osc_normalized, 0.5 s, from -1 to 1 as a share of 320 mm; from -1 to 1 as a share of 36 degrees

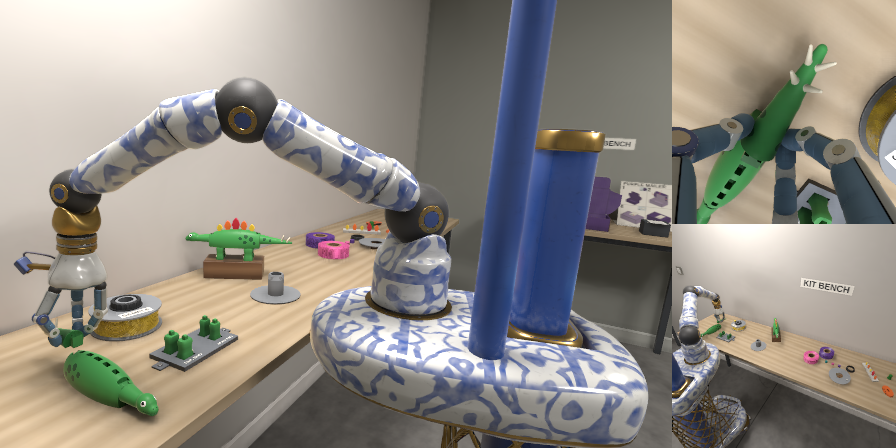R 628 167 71, 4 2 -100, -26 -96 -3, 15, tips 0 -37 146, 5 2 145, -2 3 144. Base. Camera 56 758 434, 19 -96 -20, -98 -21 6

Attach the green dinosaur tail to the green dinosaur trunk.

[0.004, -0.010, -0.011, 0.009, -0.017, -0.029, 0.53, 0.000, 0.000, 0.000, 0.000, 0.000, 0.000, 0.000, 0.000, 0.000, 0.000, 0.000, 0.000]
